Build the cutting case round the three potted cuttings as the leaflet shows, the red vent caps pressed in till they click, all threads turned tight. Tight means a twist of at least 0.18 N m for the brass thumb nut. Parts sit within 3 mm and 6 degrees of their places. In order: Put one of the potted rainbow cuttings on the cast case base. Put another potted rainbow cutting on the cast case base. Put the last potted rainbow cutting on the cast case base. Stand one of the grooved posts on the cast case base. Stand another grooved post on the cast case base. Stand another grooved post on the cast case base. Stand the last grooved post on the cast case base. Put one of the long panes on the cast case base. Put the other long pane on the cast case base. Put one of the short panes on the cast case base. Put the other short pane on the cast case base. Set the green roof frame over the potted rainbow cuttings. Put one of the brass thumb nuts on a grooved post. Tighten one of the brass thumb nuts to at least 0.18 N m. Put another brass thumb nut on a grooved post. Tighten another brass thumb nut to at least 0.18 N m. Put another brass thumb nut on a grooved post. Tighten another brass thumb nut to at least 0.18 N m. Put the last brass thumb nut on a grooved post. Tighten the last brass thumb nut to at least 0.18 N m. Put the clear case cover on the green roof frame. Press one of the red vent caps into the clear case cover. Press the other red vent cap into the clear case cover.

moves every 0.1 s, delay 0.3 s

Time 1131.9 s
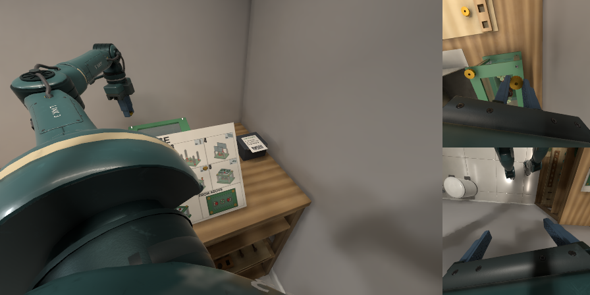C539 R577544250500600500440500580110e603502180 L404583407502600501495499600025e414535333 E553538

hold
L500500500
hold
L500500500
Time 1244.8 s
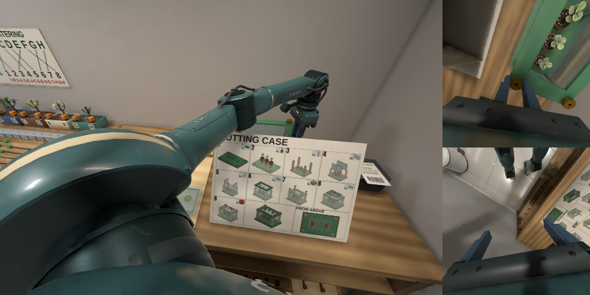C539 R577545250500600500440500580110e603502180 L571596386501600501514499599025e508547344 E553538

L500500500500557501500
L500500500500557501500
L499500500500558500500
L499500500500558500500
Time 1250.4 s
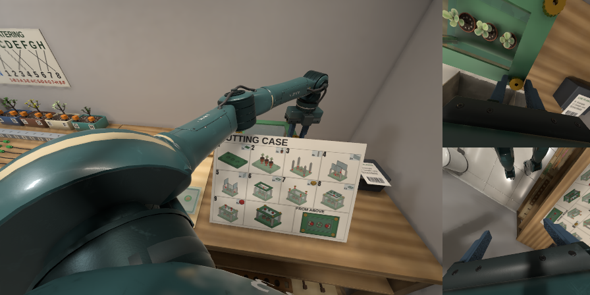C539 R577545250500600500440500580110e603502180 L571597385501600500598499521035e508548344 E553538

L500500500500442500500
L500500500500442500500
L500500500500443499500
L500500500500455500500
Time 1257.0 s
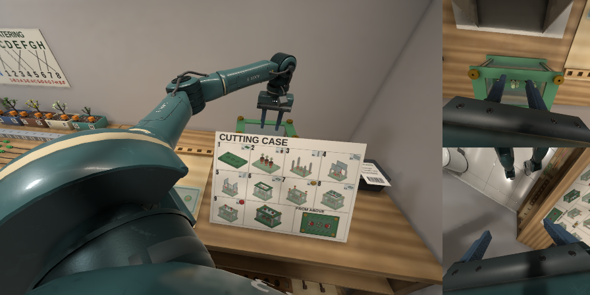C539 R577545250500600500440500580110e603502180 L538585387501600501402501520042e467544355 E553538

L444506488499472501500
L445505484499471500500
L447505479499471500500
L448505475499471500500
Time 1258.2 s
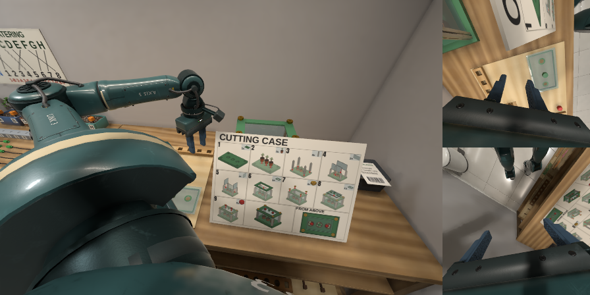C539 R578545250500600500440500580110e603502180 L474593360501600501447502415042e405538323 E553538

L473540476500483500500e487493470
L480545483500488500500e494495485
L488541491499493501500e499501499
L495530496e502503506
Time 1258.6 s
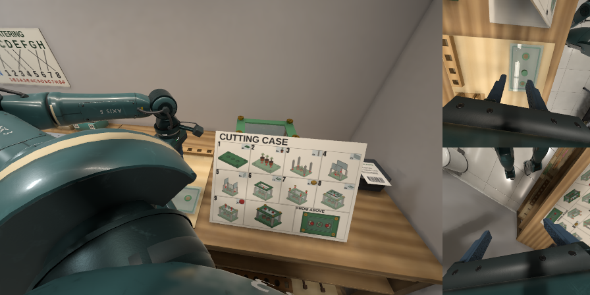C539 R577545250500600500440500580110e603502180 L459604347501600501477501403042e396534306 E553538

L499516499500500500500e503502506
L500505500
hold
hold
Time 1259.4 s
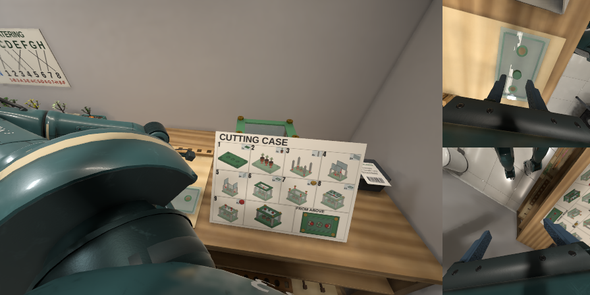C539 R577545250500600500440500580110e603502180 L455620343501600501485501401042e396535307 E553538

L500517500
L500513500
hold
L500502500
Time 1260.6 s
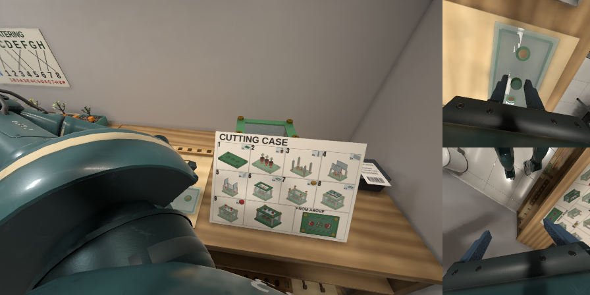C539 R577545250500600500440500580110e603502180 L455630343501600501486501401028e399536313 E553538

L500500500500500500493
hold
hold
hold
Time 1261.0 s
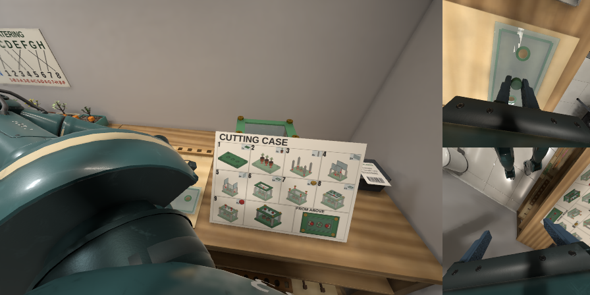C539 R577545250500600500440500580110e603502180 L455630343501600501486501401021e399536313 E553538

hold
L500490500e496502492
L500479500
L500464501
L499453502
L499446505e493496480
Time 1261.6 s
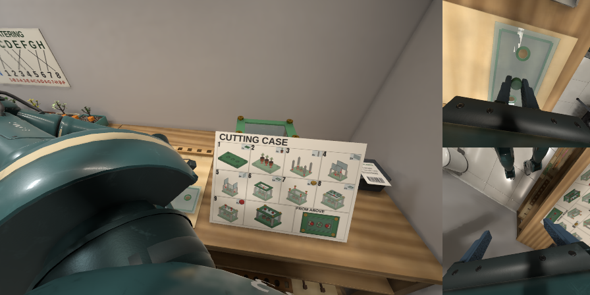C539 R578545250500600500440500580110e603502180 L455626343501600501486501401021e397536310 E553538

L498445509
L497446515
L496449521
L494456530e503502511
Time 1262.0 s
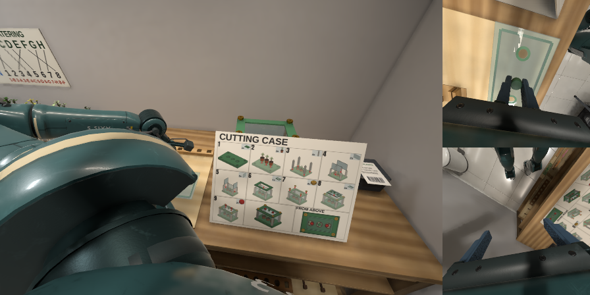C539 R578544250500600500440500580110e603502180 L454605345501600501486501401021e395533302 E553538

L492464540e506505520
L493478549
L497490553
L509497552
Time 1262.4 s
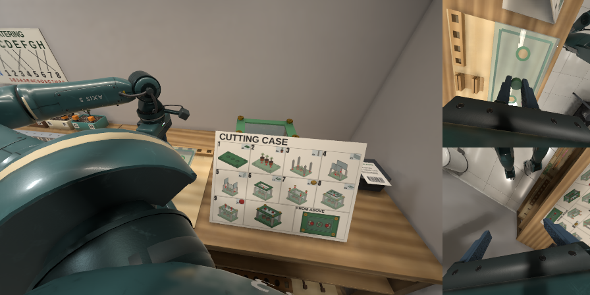C539 R577545250500600500440500580110e603502180 L451587357501600500486501401021e396534306 E553538

L523498548
L537499540501500500500
L545499533
L550499527
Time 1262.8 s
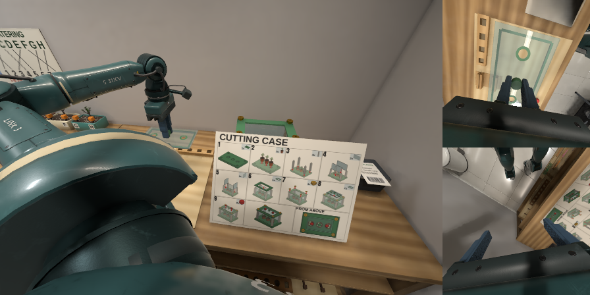C539 R577545250500600500440500580110e603502180 L455584377501600500486500401021e405535322 E553538

L552500522
L554500518
L554499516
L555498514
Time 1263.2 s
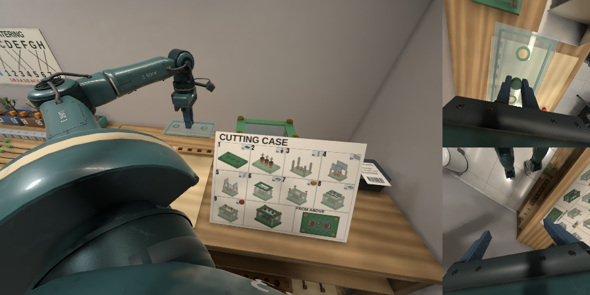C539 R577545250500600500440500580110e603502180 L474583389501600500486500401021e420540339 E553538

L555499512e548508523
L555499511e550504519
L555499511
L555500511
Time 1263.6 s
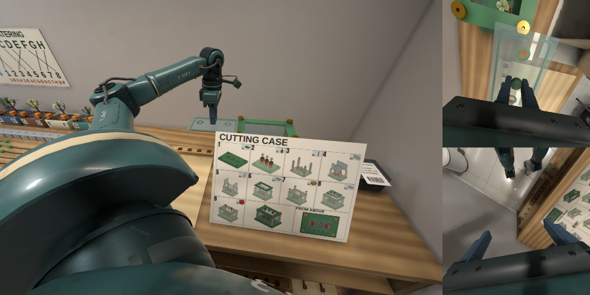C539 R577545250500600500440500580110e603502180 L499583396501600500486500401021e439546350 E553538

L555501511
L555502511
L555504511
L553507511
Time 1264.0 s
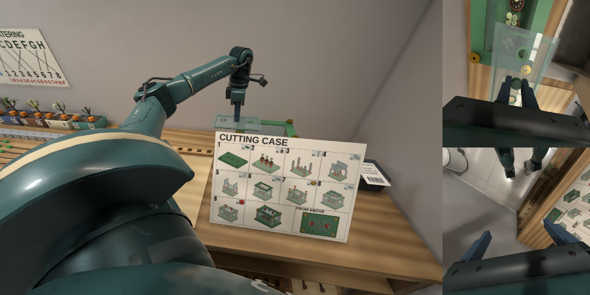C539 R577545250500600500440500580110e603502180 L519583400501600500486500401021e462547355 E553538

L548510510
L533514507
L516516504
L504511503
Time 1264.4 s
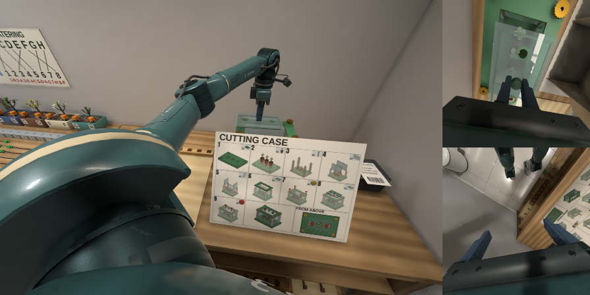C539 R577545250500600500440500580110e603502180 L541585404501600500486500401021e488544353 E553538

hold
L500501500
hold
hold
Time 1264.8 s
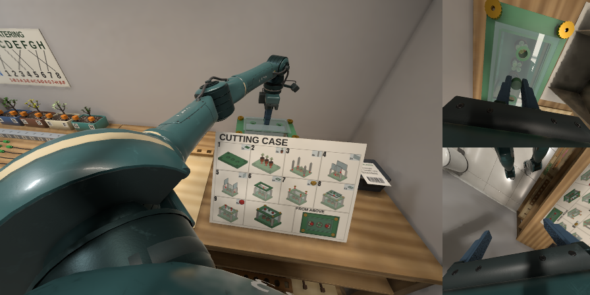C539 R577545250500600500440500580110e603502180 L546589405501600500486501401021e495545351 E553538

L500503500
L500506499
L501508499
L501507499500501500500
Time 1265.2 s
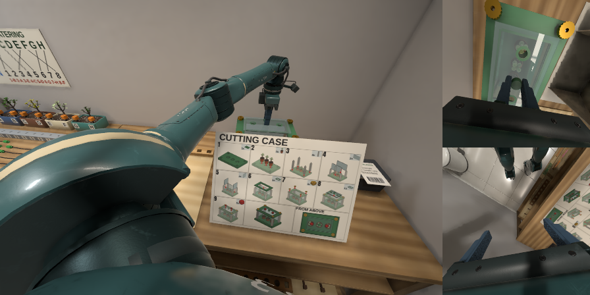C539 R577545250500600500440500580110e603502180 L546590405501600500486501401021e494545351 E553538

L501505500
L500504500
L500505500
L500506500
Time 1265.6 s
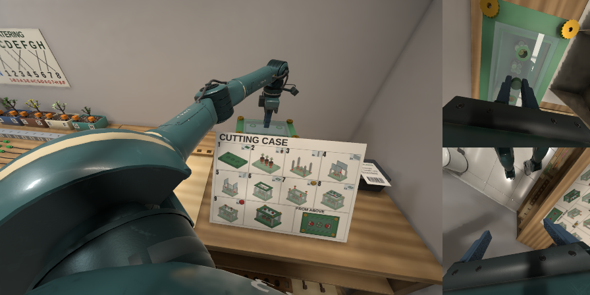C539 R577545250500600500440500580110e603502180 L546593405501600500485500401021e494547351 E553538

L500504500
hold
hold
L500501500500500500517
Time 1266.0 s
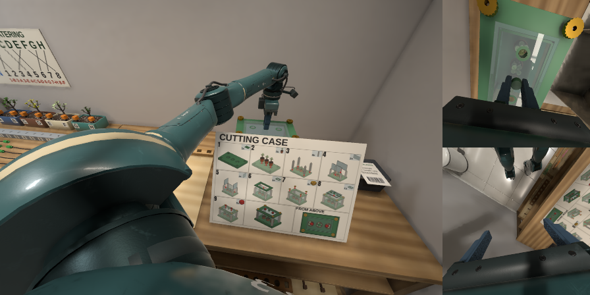C539 R577545250500600500440500580110e603502180 L546595405501600500485501401021e494547351 E553538

hold
hold
hold
hold
hold
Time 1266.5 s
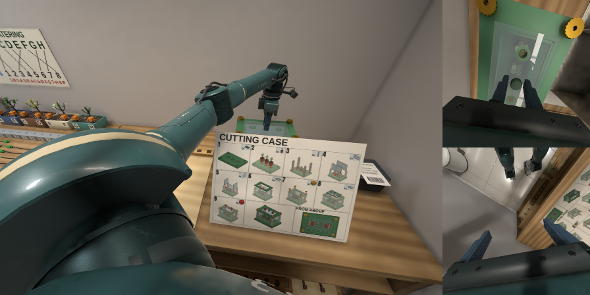C539 R577545250500600500440500580110e603502180 L546595405501600500485500401038e494548351 E553538

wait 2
L500494500
L500487500
L500480500
L500477500
L500477500
L500483500
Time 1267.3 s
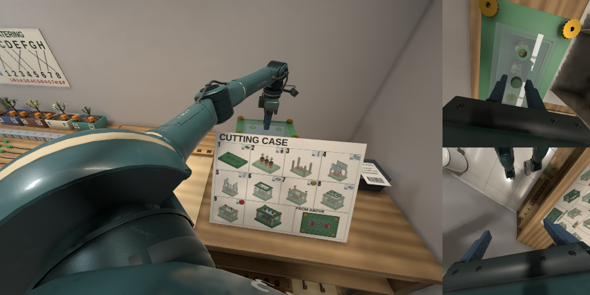C539 R577545250500600500440500580110e603502180 L546592405501600500485501401038e494545351 E553538

L500491499
L500497500
hold
hold
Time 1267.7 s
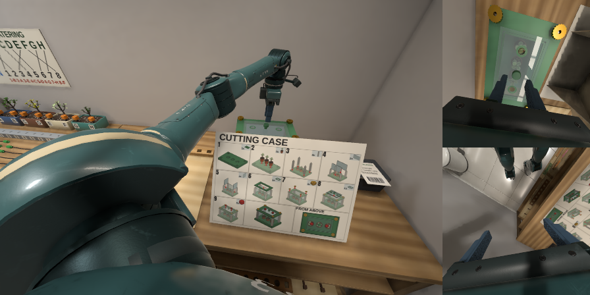C539 R577545250500600500440500580110e603502180 L546584405501600500485501401038e495542350 E553538

B500500501
B499501510
B498502526
B497503544
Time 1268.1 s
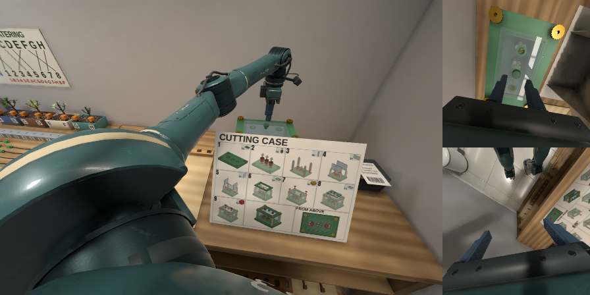C539 R577545250500600500440500580110e603502180 L546583405501600500485501401038e495541350 E553538

L498500501 B497504558
B496505565
B496505565
B496504558
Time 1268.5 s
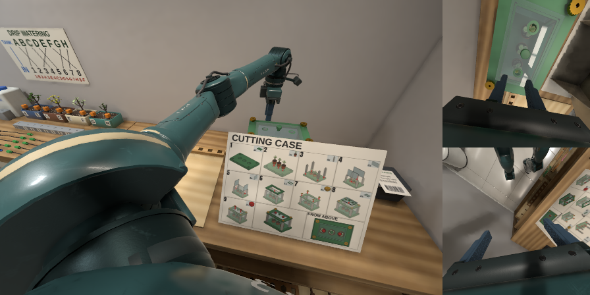C539 R577545250500600500440500580110e603502180 L546583405501600500485501401038e495541350 E553538

B497503544
B498502526
hold
hold
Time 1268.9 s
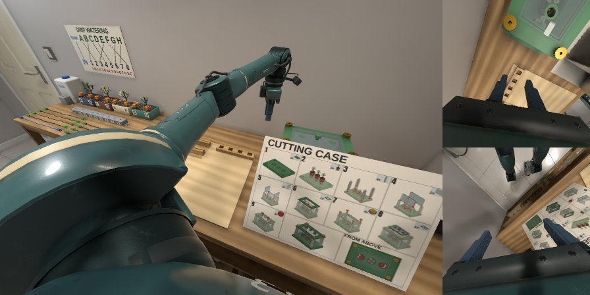C539 R578545250500600500440500580110e603502180 L546583405502600500485500401038e495541350 E553538

hold
hold
hold
L491503497500500500504
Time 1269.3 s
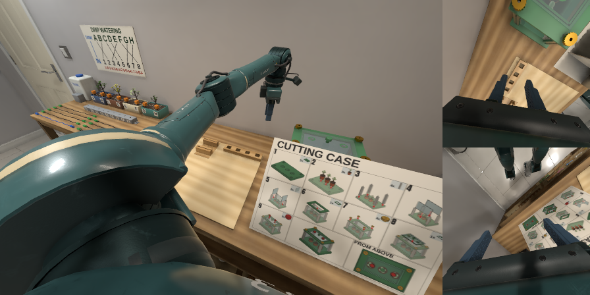C539 R577545250500600500440500580110e603502180 L546583405501600500485501401038e495541351 E553538

L481506492500499500500
L467510487500498500500
L458513482499498500500
L452515479499498500500
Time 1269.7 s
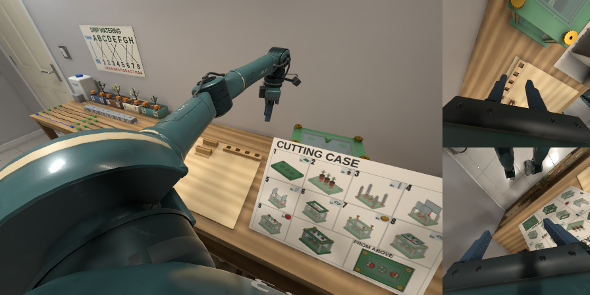C539 R577545250500600500440500580110e603502180 L542584404501600501486501401042e488544353 E553538

L451515479499498500500
L450515479499498500500
L450515479499497500500
L450515479
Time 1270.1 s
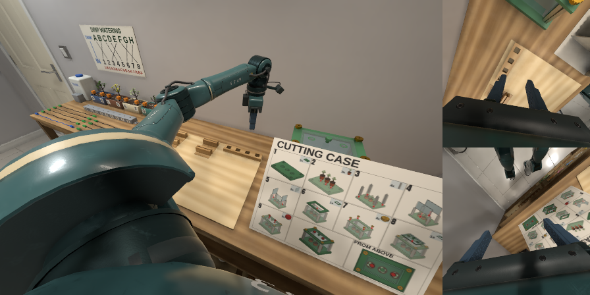C539 R577545250500600500440500580110e603502180 L524590396501600501488501401042e462550355 E553538

L451515479499498500500
L451515479499497500500
L451516480
L450516480500498500500
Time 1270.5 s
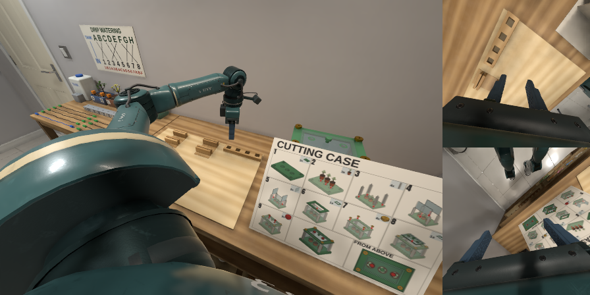C539 R578545250500600500440500580110e603502180 L504596387501600501491501400042e439548349 E553538

L450516480500498500500
L451516479500497500500
L452516479e467478468
L451516480499498500500
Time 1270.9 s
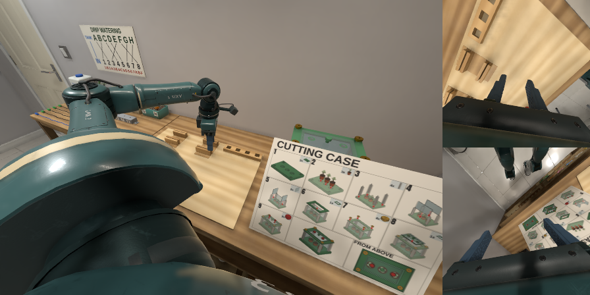C539 R578545250500600500440500580110e603502180 L483603379501600501495501400042e420540339 E553538

L451516480499498500500
L451518480500498500500
L452518480500498500500
L453519480500498500500e486486472
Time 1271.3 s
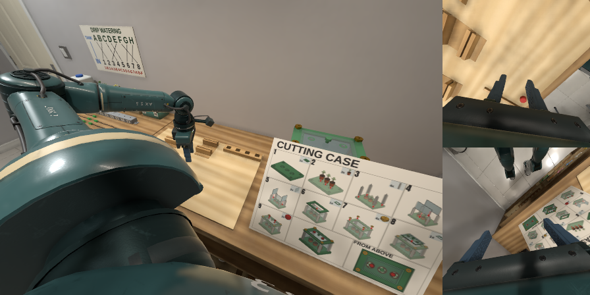C539 R577545250500600500440500580110e603502180 L463611370501600501498501400042e408531325 E553538

L456520482500498500500e488491475
L466519486500498500500
L477516491
L489509496
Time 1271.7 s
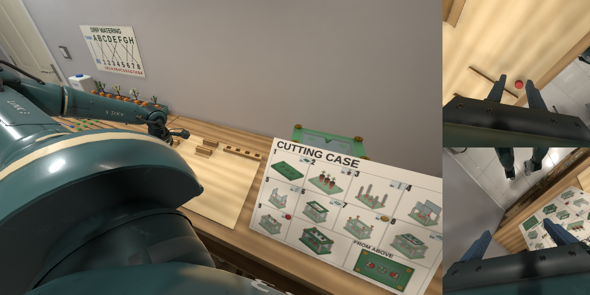C539 R578545250500600500440500580110e603502180 L444619362502600501501501400042e401524314 E553538

hold
L500500500
hold
L500501500
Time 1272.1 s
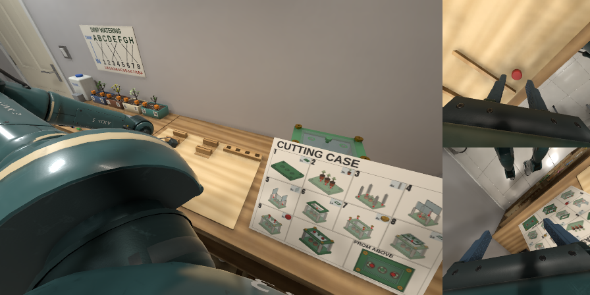C539 R577545250500600500440500580110e603502180 L438623360502600501502501400042e401524311 E553538

L500507499
L500514498500499501500
L500518499
L500519500
L500516500
L500512500
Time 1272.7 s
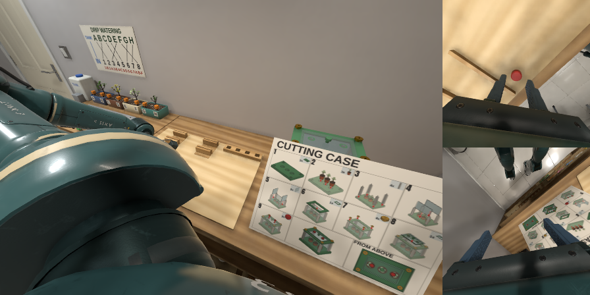C539 R577545250500600500440500580110e603502180 L438627359501600501503501400042e402525314 E553538

L500507500
hold
hold
L500499500500500500460
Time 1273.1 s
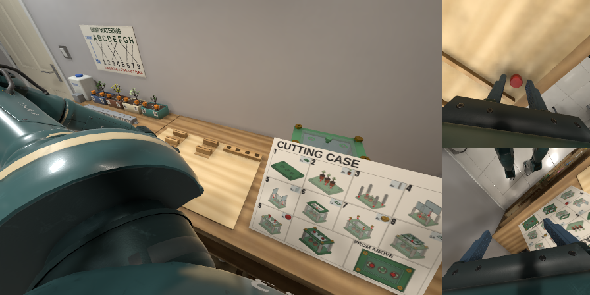C539 R577545250500600500440500580110e603502180 L438633359501600501503501400042e403527317 E553538

L500499500500500500460
L500500500500500500460
hold
hold
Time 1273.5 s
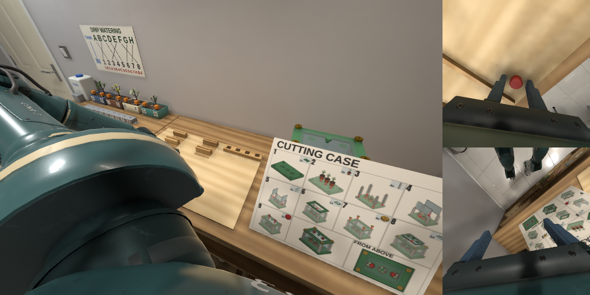C539 R577545250500600500440500580110e603502180 L438633359501600501503501400032e403526317 E553538

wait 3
L500494500
L500487500
L500483500e494495488
L500484500
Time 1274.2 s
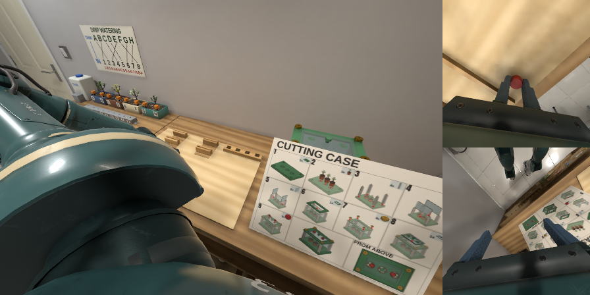C539 R577545250500600500440500580110e603502180 L438633359501600501503501400024e403526317 E553538

L500490500
L500496500
hold
L500500500
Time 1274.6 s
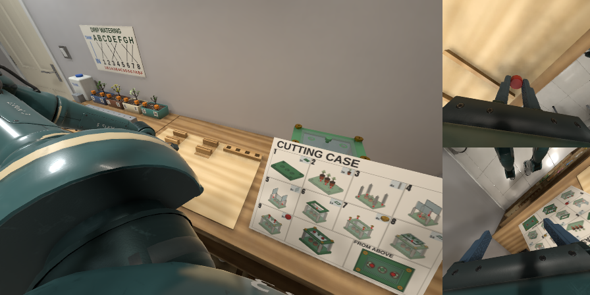C539 R578545250500600500440500580110e603502180 L438626359501600501503501400024e401524313 E553538

B500500499
B501499491
B502498477
B502497460
B503496445
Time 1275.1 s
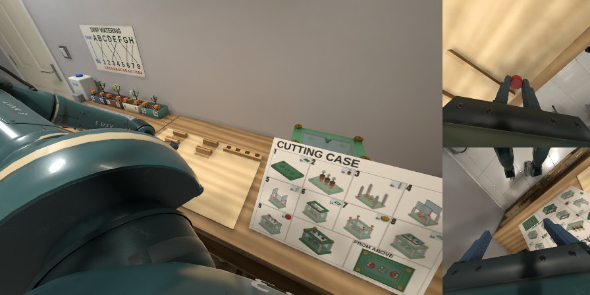C539 R577545250500600500440500580110e603502179 L438626359501600501503501400024e402524314 E553538

B504495434
B505494429
B504494428
B504495432
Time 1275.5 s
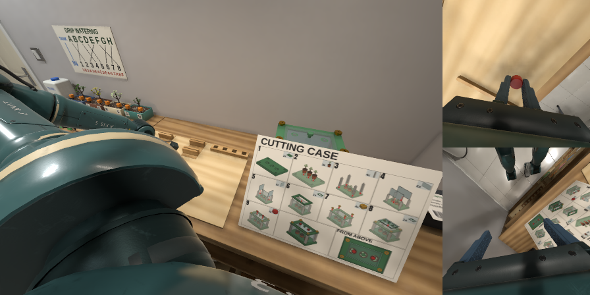C539 R578545250500600500440500580110e602502177 L438626359501600501503501400024e404524315 E553538

B504496440
B503497452
L500500500500500499500 B502497467
L500500500 B501499484
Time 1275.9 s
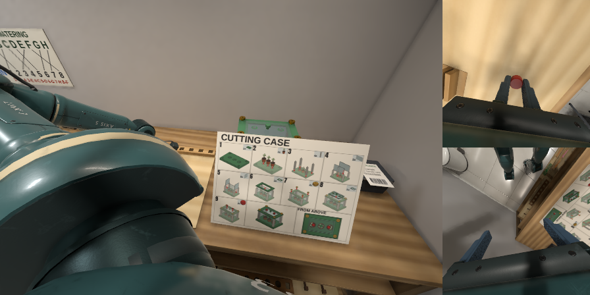C539 R577545250500600500440500580110e602502178 L438626359500600501503501400024e403524315 E553538

hold
hold
hold
hold
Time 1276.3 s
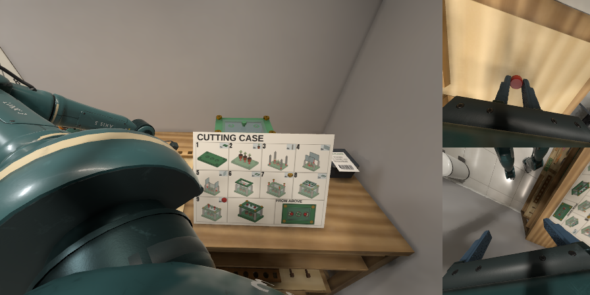C539 R577545250500600500440500580110e603502180 L438626359501600501503501400024e401524313 E553538

hold
hold
hold
L500490500
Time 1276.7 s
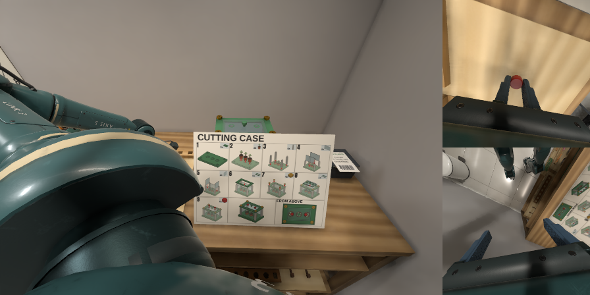C539 R577545250500600500440500580110e603502180 L438626359501600501503501400024e401524313 E553538

L501478500
L504463502500499500500
L508454504
L515450507500498500500e497493489
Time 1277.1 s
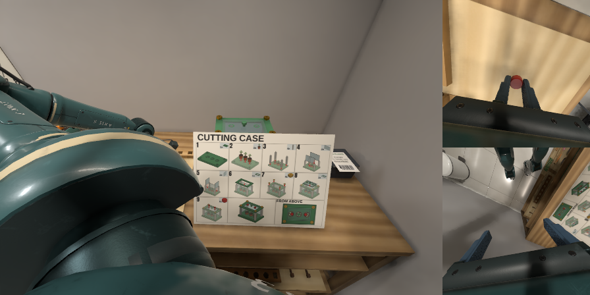C539 R577545250500600500440500580110e603502180 L438620359501600501504501400024e400523311 E553538

L520450510499497500500e500497498
L527454513499496500500e504502510
L533459516499496500500
L538464519500496500500
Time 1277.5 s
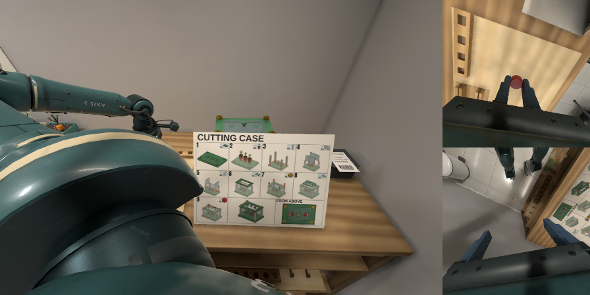C539 R577545250500600500440500580110e603502180 L443602362501600501506501400024e400520307 E553538

L542469522500495500500
L545476523500494499500
L547481524500493500500
L548485524500493500500
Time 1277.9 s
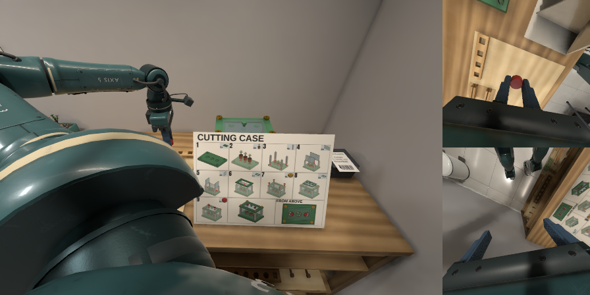C539 R577545250500600500440500580110e603502180 L458586369501600501512501401024e404522317 E553538

L549488524500494500500
L550492525500494500500
L550494525500493500500
L550496525500493500500e560543534
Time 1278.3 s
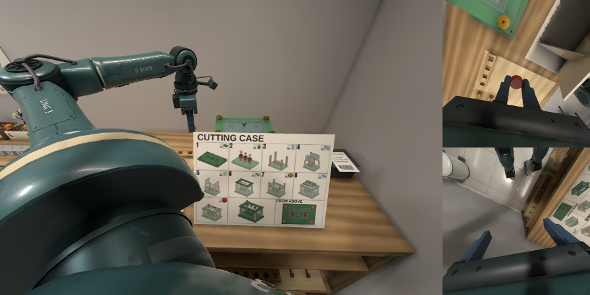C539 R577545250500600500440500580110e603502180 L477579379501600500521500402024e417534336 E553538

L550497525501494500500e560527526
L550498525501494500500e557509520
L550500525501494500500e555496516
L550501526501494501500e553487511
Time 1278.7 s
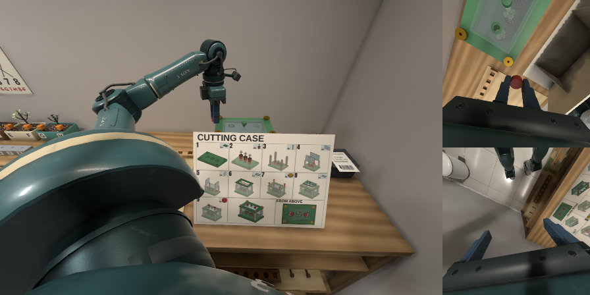C539 R577545250500600500440500580110e603502180 L498577389501600499531499405024e440551350 E553538

L549504526502494500500e554486508
L548507527502493500500
L547514526502494500500
L541523523501495500500
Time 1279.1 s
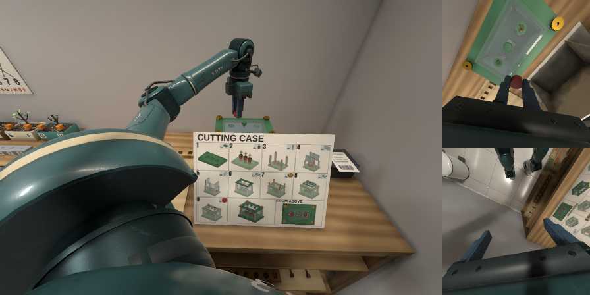C539 R577545250500600500440500580110e603502180 L518577400500600499539499408024e464548355 E553538

L533530519502496500500
L519529512502497500500
L507524506
L499514504
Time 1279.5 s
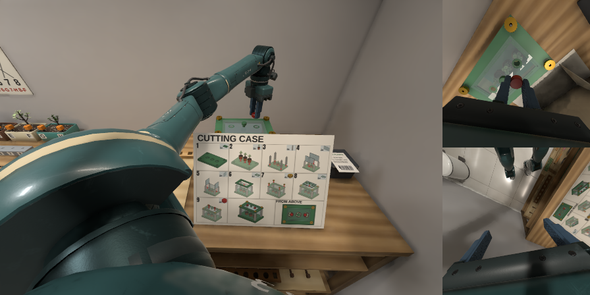C539 R577546250500600500440500580110e603502180 L536586408500600499547499412024e488546353 E553538

hold
hold
L500500500
hold
